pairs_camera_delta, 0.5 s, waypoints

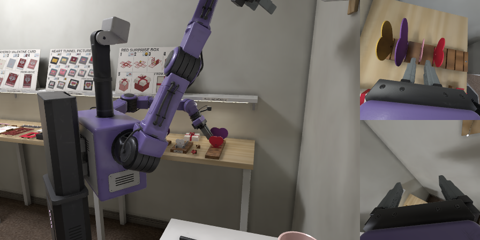R 291 -399 902, 80 33 50, 32 47 -82, 94. L 169 92 1463, 57 82 2, -29 23 -93, 24. Base. Camera 496, 0 -97 -23

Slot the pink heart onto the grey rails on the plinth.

R: position x=+1 y=+0 z=+0 | L: position x=+34 y=+5 z=-10 rotation rx=+0.0 ry=+0.0 rz=+0.0 | base forward=+0 left=+0 turn_left=+0.0
